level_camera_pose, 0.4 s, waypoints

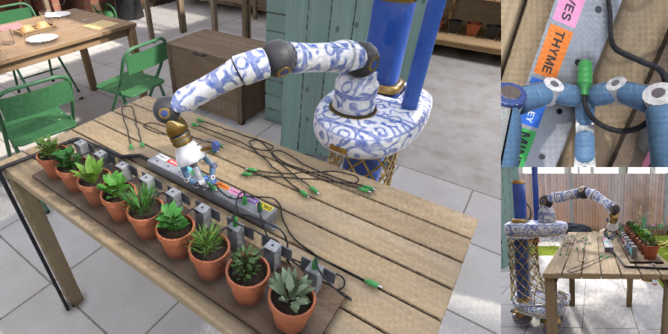R -138 689 860, 37 91 -18, -67 13 -73, 0, tips 0 -10 134, 9 5 134, -2 2 134. Base. Camera 736, -1 58 81, 100 1 0
R465672465537591482433513427000t500500500i500500500m500500500 B500500500

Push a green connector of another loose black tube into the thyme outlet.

R468666464t500505496i494497496m506496495
